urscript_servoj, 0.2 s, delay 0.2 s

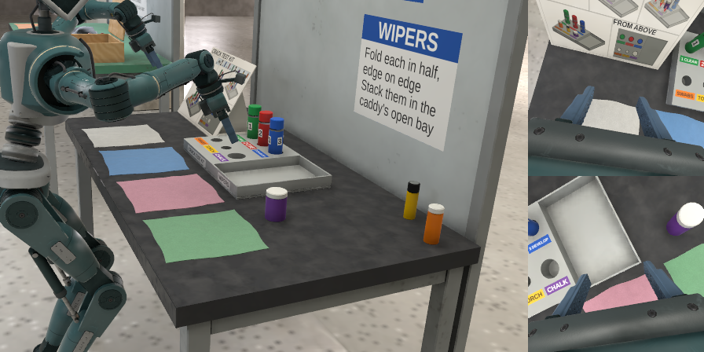R joints 117 83 -105 117 -101 81 -132, 447 -405 1032, 42 -10 -90, -24 -97 0, 82. L joints 130 60 -104 130 -90 83 -111, 415 220 1106, 50 0 -86, 0 -100 0, 66. Torso joints 376. Base. Camera -164 -1871 1500, 41 84 -35, 91 -42 5
servoj([2.0406, 1.4472, -1.8383, 2.0389, -1.7571, 1.4210, -2.3001]) # right
rq_move(65) # right
servoj([2.2679, 1.0550, -1.8157, 2.2696, -1.5709, 1.4481, -1.9367]) # left
rq_move(103) # left
set_torso([0.376])
set_base([0.000, 0.000, 0.0000])

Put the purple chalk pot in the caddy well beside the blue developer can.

servoj([2.0405, 1.4486, -1.8384, 2.0384, -1.7568, 1.4200, -2.3017]) # right
servoj([2.2683, 1.0533, -1.8154, 2.2697, -1.5705, 1.4489, -1.9351]) # left
set_base([0.001, -0.061, 0.0019])
